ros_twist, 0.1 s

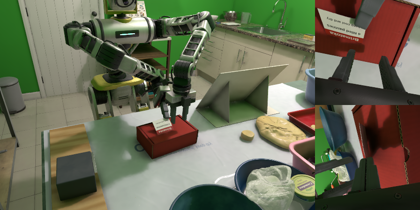R 440 29 110, 82 -22 -52, -53 0 -85, 0. L 501 49 128, 0 0 -100, 0 100 0, 44. Base. Camera 1112 -415 606, -75 45 -48, 49 87 3

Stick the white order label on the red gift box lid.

right_twist: {linear: {x: 0.001, y: -0.001, z: -0.047}, angular: {x: 0.00, y: 0.00, z: 0.00}}
right_gripper: {position: 0.000}
left_twist: {linear: {x: -0.045, y: -0.177, z: -0.089}, angular: {x: 0.00, y: 0.00, z: 0.00}}
left_gripper: {position: 0.044}
cmd_vel: {linear: {x: 0.000, y: 0.000}, angular: {z: 0.00}}
